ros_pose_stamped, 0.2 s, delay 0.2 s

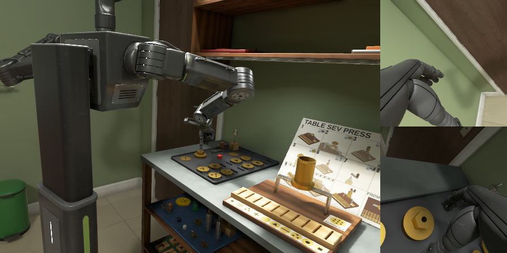R 532 -100 915, 0 -1 -100, 95 32 -1, 74, tips 12 -4 105, 20 83 105, 5 83 105, -8 34 56, -18 33 50. L 294 610 1240, 31 14 -94, -85 -40 -34, 81, tips 13 10 103, 18 -89 104, 3 -90 105, -11 -90 102, -24 -88 86. Base. Camera -476 -767 1304, 78 58 -24, 61 -79 6
right_pose: {position: {x: 0.5325, y: -0.0998, z: 0.9148}, orientation: {x: -0.585, y: -0.811, z: 0.004, w: 0.000}}
right_gripper: {position: 0.0744}
right_thumb: {thumb_x: 0.0124, thumb_y: -0.0042, thumb_z: 0.1048}
right_index: {index_x: 0.0197, index_y: 0.0829, index_z: 0.1054}
right_middle: {middle_x: 0.0053, middle_y: 0.0827, middle_z: 0.1051}
right_ring: {ring_x: -0.0083, ring_y: 0.0335, ring_z: 0.0556}
right_little: {little_x: -0.0176, little_y: 0.0333, little_z: 0.0496}
left_pose: {position: {x: 0.2944, y: 0.6098, z: 1.2403}, orientation: {x: -0.831, y: 0.530, z: -0.093, w: 0.145}}
left_gripper: {position: 0.0806}
left_thumb: {thumb_x: 0.0126, thumb_y: 0.0104, thumb_z: 0.1033}
left_index: {index_x: 0.0177, index_y: -0.0891, index_z: 0.1042}
left_middle: {middle_x: 0.0033, middle_y: -0.0895, middle_z: 0.1052}
left_ring: {ring_x: -0.0105, ring_y: -0.0901, ring_z: 0.1021}
left_little: {little_x: -0.0237, little_y: -0.0879, little_z: 0.0857}
base: {forward: 0.0000, left: 0.0000, turn_left: 0.000}

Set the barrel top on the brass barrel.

right_pose: {position: {x: 0.5394, y: -0.0797, z: 0.9051}, orientation: {x: -0.575, y: -0.818, z: 0.000, w: -0.001}}
right_gripper: {position: 0.0743}
right_thumb: {thumb_x: 0.0125, thumb_y: -0.0042, thumb_z: 0.1048}
right_index: {index_x: 0.0197, index_y: 0.0821, index_z: 0.1053}
right_middle: {middle_x: 0.0053, middle_y: 0.0829, middle_z: 0.1050}
right_ring: {ring_x: -0.0084, ring_y: 0.0336, ring_z: 0.0550}
right_little: {little_x: -0.0174, little_y: 0.0333, little_z: 0.0498}
left_pose: {position: {x: 0.2941, y: 0.6093, z: 1.2405}, orientation: {x: -0.830, y: 0.530, z: -0.093, w: 0.145}}
base: {forward: -0.0001, left: -0.0002, turn_left: 0.000}
